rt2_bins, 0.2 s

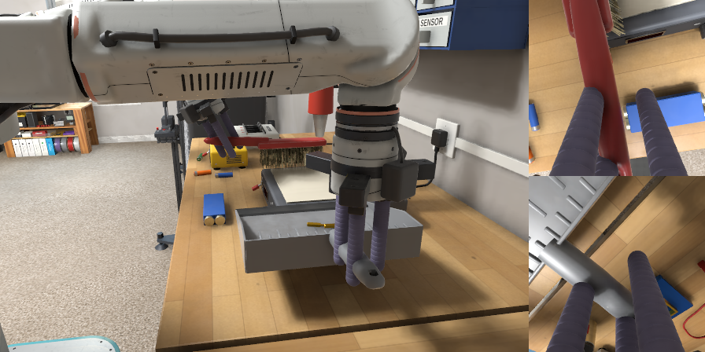R 755 -498 108, 0 -3 -100, 100 0 0, 34. L 633 -43 128, 42 0 -91, 0 -100 0, 34. Camera 597 -852 357, 13 93 -34, 99 -14 -1

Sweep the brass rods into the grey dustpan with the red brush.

0 128 128 135 135 128 124 202 135 136 127 128 128 128 202
